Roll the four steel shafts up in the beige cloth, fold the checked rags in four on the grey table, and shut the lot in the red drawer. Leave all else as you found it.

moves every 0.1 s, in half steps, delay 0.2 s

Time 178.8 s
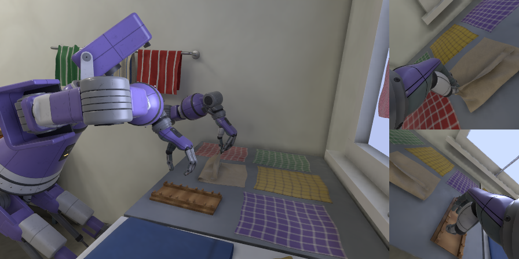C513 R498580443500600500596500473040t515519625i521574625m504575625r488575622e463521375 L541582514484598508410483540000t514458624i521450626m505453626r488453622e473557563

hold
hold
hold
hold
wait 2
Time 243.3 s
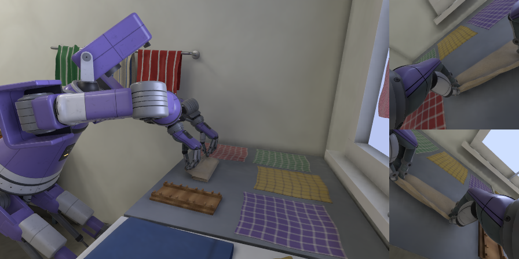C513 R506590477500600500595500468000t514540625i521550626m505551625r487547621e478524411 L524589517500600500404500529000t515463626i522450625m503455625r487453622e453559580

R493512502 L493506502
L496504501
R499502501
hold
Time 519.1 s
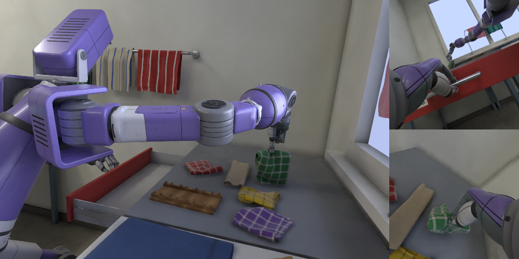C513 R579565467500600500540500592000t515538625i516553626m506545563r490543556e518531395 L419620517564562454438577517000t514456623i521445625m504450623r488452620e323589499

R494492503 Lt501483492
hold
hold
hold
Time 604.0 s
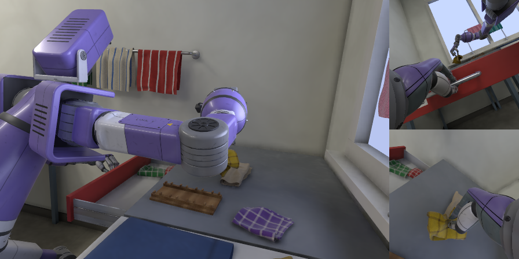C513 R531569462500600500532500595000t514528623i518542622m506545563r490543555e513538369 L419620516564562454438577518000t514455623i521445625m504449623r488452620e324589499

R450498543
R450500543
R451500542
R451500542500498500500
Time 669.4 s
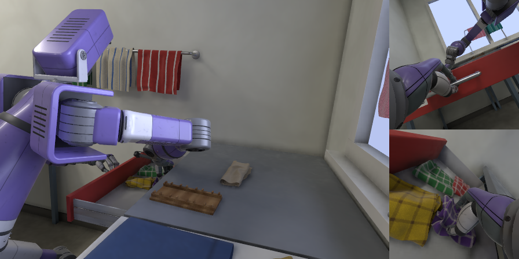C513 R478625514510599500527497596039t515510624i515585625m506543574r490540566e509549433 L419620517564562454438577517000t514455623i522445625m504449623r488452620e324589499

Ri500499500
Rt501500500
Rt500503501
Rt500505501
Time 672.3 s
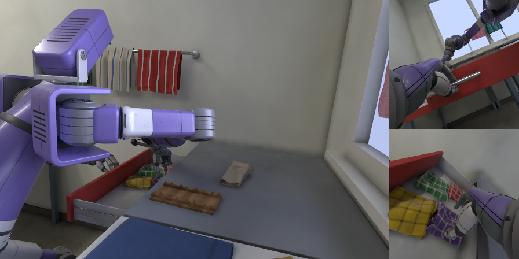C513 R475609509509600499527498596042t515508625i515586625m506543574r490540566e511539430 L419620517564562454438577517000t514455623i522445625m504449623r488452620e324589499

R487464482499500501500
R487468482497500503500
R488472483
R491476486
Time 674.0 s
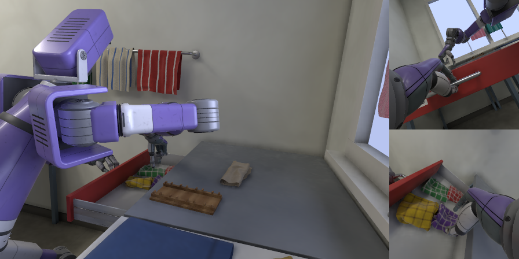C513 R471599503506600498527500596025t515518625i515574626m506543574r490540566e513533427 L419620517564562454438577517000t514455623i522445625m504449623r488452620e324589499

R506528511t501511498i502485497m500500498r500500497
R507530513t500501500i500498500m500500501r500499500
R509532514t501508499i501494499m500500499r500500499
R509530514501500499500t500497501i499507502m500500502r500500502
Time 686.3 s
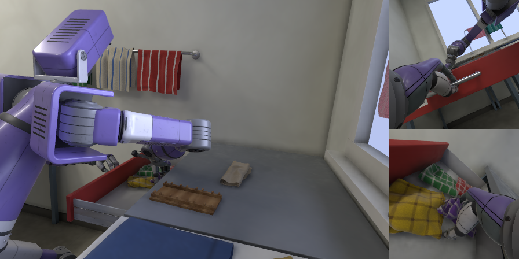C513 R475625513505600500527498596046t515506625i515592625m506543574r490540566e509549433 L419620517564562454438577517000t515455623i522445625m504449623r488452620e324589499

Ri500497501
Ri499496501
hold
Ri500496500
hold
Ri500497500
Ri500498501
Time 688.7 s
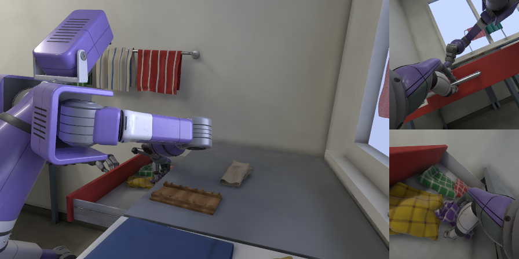C513 R475620513505600500527498596044t515506625i515587625m506543574r490540566e510546433 L419620517564562454438577517000t515455623i522445625m504449623r488452620e324589499

R497458492
R495456485
R493454479
R490456473497500500500e508470486
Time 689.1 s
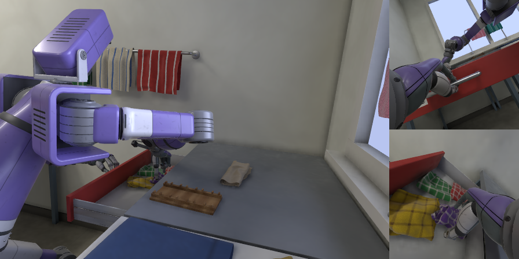C513 R474612512505600501527498596044t515506625i515588626m506543574r490540566e511541431 L419620517564562454438577517000t515455623i522445625m504449623r488452620e324589499

R490458473e507468487
R488460472e507472484
R490464473e505474486
R491466478
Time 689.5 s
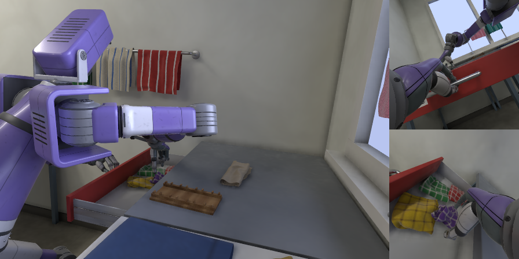C513 R472603506505600500527499596044t515506625i515588626m506543574r490540566e512536428 L419620517564562454438577517000t515455623i522445625m504449623r488452620e324589499

R493472479
R494474483499500501500
R495480485
R494484489
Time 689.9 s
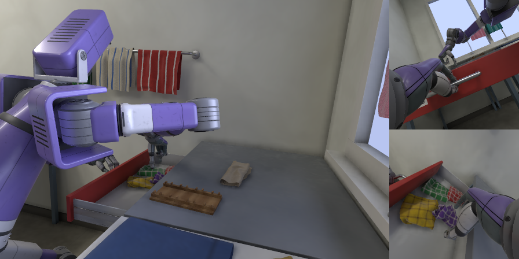C513 R471597502505600499527499596044t515506625i515588626m506543574r490540566e513532425 L419620517564562454438577518000t515455623i522445625m504449623r488452620e324589499

R497488492
R497492494
hold
hold
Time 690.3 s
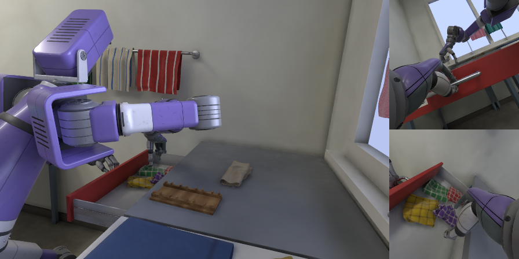C513 R470594500505600499527500596044t515506625i515588626m506543574r490540566e514530424 L419620517564562454438577517000t515455623i522445625m504449623r488452620e324589499

hold
R501502501t501503500i500496500
R503506503t501508500i500490500
R506512503501500499500t500509500i500490500
R506514503t500509500i500489500
R509518506503500497500t500509500i500488500
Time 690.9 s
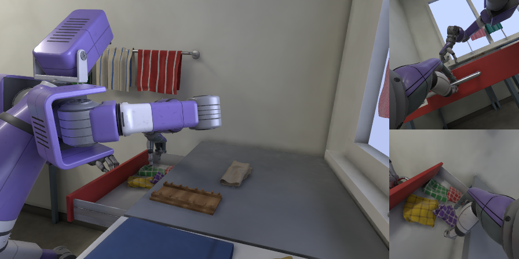C513 R470595501505600499527500596036t515511625i515581626m506543574r490540566e514531424 L419620517564562454438577517000t515455623i522445625m504449623r488452620e324589499

R509520508503500497500t500509500i500492500
R509524508503500497500t500510499i500493499
R509522508503500497500t500503499i500493499
R509522508504500496500t501511497i502484496m500500498r500500498
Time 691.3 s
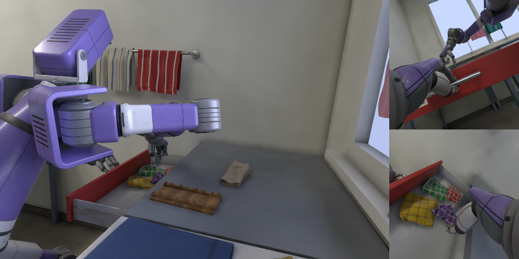C513 R472599502507600500527498596019t515522625i515569626m506543574r490540566e514534425 L419620517564562454438577517000t515455623i522445625m504449623r488452620e324589499

R510522507t500503500i500499500m500500501r500500501
R510524507503502497500t500506499i500496499m500500499r501500500e499510504
R511522508503502497500t499497501i498508502m500500501r500500501
R509522508504500496500t499498501i499505501
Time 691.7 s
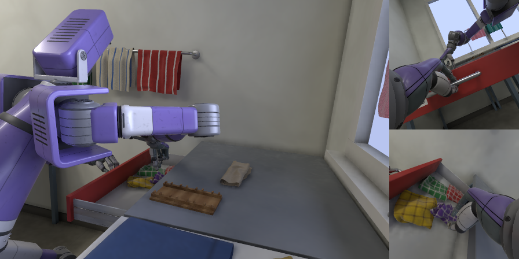C513 R474604504509600502527495596006t516530623i516560624m507543574r490540565e513537425 L419620517564562454438577517000t515455623i522445625m504449623r488452620e324589499

R509522508
R507522507504500499500
R507524507504500499500
R507524504
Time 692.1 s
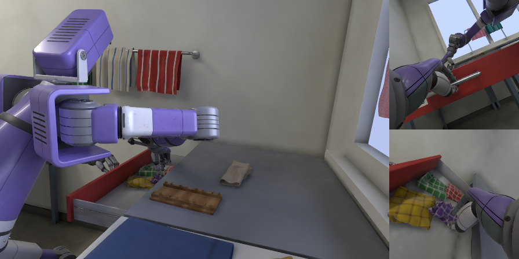C513 R476608506511599504527493596011t515528624i515565625m507543574r490540566e513540426 L419620517564562454438577517000t515455623i522445625m504449623r488452620e324589499

R504524504501500499500
R503526503
R501526501501500499500
R503524500e496508507
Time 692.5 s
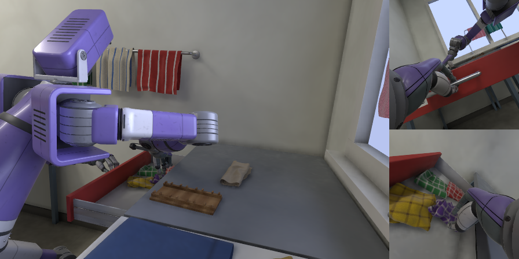C513 R477613507512599506527491596011t515528624i515565625m507543574r490540566e513544426 L419620517564562454438577518000t515455623i522445625m504449623r488452620e324589499

R500524500e497508506
R500520500
R499522499
R500518500
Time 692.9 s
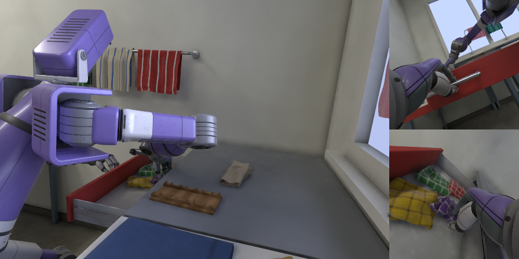C513 R477618507512599506527491596011t515528624i515565625m507543574r490540566e512546427 L419620517564562454438577517000t515455623i522445625m504449623r488452620e324589499

R500518500
R500514500
R500512500
R499512499
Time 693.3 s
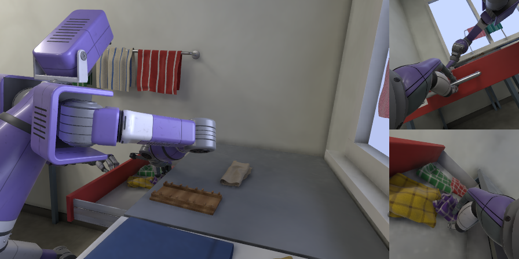C513 R477622507512599506527491596011t515528624i515565625m507543574r490540566e512549427 L419620517564562454438577517000t515455623i522445625m504449623r488452620e324589499

R499510499
R500508500
R500506500
hold
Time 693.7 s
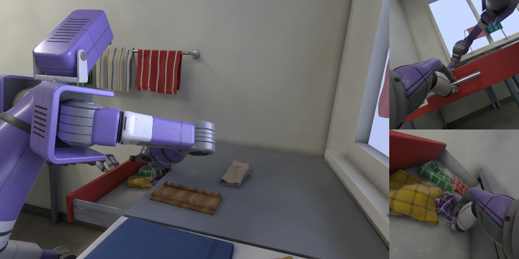C513 R477624507512599506527490596011t515528624i515565625m507543574r490540566e511550427 L419620517564562454438577517000t515455623i522445625m504449623r488452620e324589499

R501506499t501500500
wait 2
Rt501505500i501496500
Ri500496500
Ri500496500
Rt500505500i500495500
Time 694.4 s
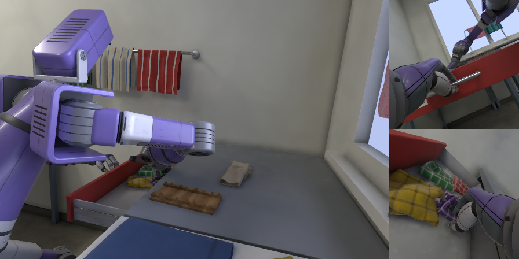C513 R477625507512599506527491596008t514530624i516563625m507543574r490540566e511550427 L419620517564562454438577517000t514455623i522445625m504449623r488452620e324589499

Rt501505500
Rt501505500i501495500
Rt501506500i501495500
Rt501506500i501495500
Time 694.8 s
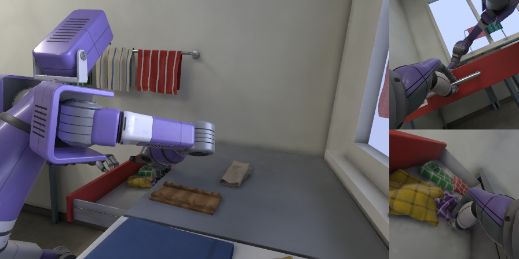C513 R477625507512599506527491596001t514534625i516558626m507543574r490540566e511550427 L419620517564562454438577517000t515455623i522445625m504449623r488452620e324589499

Rt500506500i500495500
Rt501507499i501494499
Rt501508499i501493498
Rt501507499i501494498
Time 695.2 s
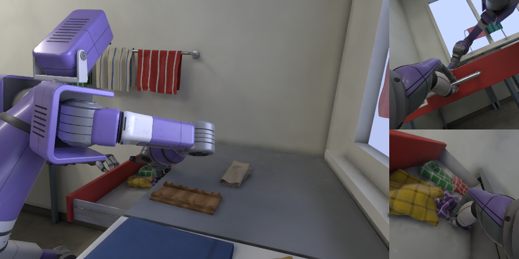C513 R477625507512599506527490596000t514539625i516553626m507543574r490540566e511550427 L419620517564562454438577517000t515455623i522445625m504449623r488452620e324589499

hold
Rt501507498
Rt503517493i503484494m500500498r500500498
Rt504528487i505474487m500500497r500500497
Rt505530485i506470484m500500497
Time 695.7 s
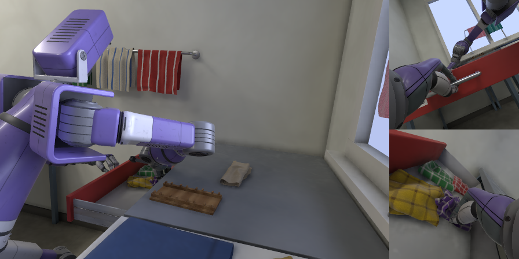C513 R477625507512599506527490596000t514542625i517552626m507543574r490540566e511551427 L419620517564562454438577517000t515455623i522445625m504449623r488452620e324589499

Rt506530485m500500497r500500497
Rm500500497r500500497
Rm500500497
Rm500500497r500501497
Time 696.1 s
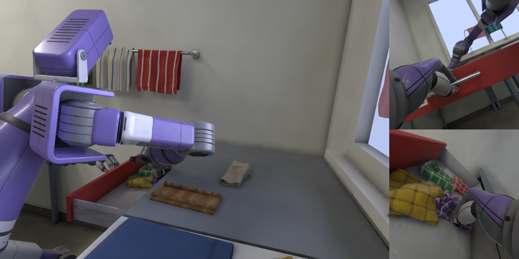C513 R477625507512599507527490596000t511544624i517550625m507543570r490541562e511551427 L419620517564562454438577517000t515455623i522445625m504449623r488452620e324589499

Rm500500497
Rm500500497r500501497
Rm500500497
Rm500501498r500501498
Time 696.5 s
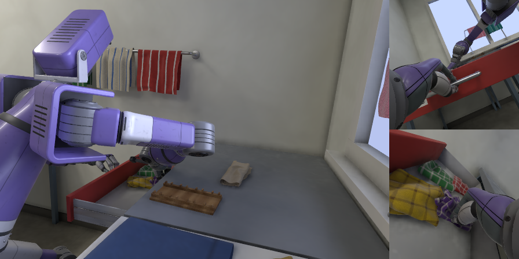C513 R477625507512599507527490596000t510544624i517550625m507543566r490542558e511551427 L419620517564562454438577517000t515455623i522445625m504449623r488452620e324589499

R499504496m500501498
R498504493m500501499r500501499
R498504490m500501499
R497504489
R496504487497500500500
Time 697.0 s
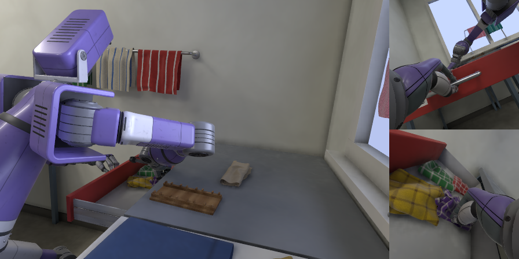C513 R477625507512599507527490596000t510544624i517550625m507545563r490543556e512551427 L419620517564562454438577517000t515455623i522445625m504449623r488452620e324589499

R495504485
R497504483
R495504482499500501500
R495504482e501496496
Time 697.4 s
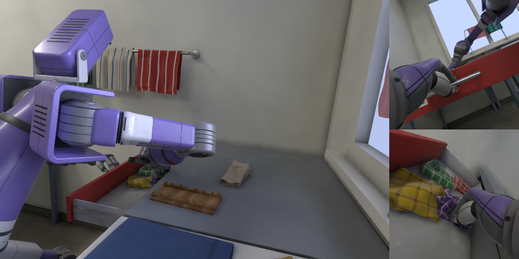C513 R477625504513599506527491596000t510544624i517550625m507545563r490543556e512551426 L419620517564562454438577517000t515455623i522445625m504449623r488452620e324589499

R495504482497500500500
R495504482497500500500
R495504482
R495504482497500500500
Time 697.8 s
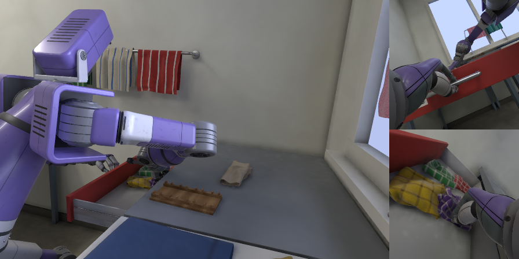C513 R476625501512599505527492596000t510544624i517550625m507545563r490543556e513550424 L419620517564562454438577517000t515455623i522445625m504449623r488452620e324589499

R495504482496500501500
R497504483
R497504483
R497504483
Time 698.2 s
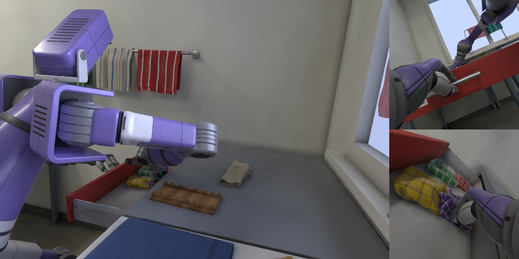C513 R475625498512599504527493596000t510544624i517550625m507545563r490543556e513550423 L419620517564562454438577517000t515455623i522445625m504449623r488452620e324589499

R495504485
R496504487497500500500
R497504489
R497504492
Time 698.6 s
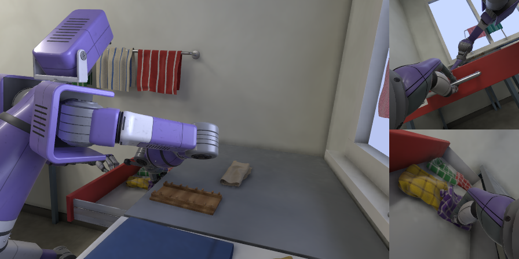C513 R474625495512599504527493596000t510544624i517550625m507545563r490543556e514551421 L419620517564562454438577517000t515455623i522445625m504449623r488452620e324589499

R498504493
hold
hold
hold
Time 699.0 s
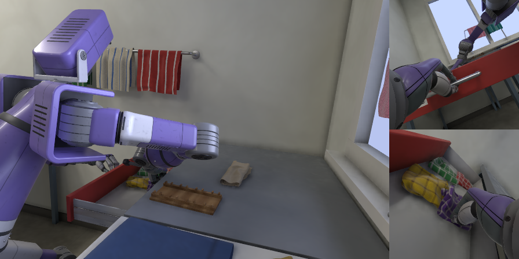C513 R474625494512599503527494596000t510544624i517550625m507545563r490543556e514551421 L419620517564562454438577517000t515455623i522445625m504449623r488452620e324589499

R499504496
R500504494
R500504492
R498504490499500501500
R497504489
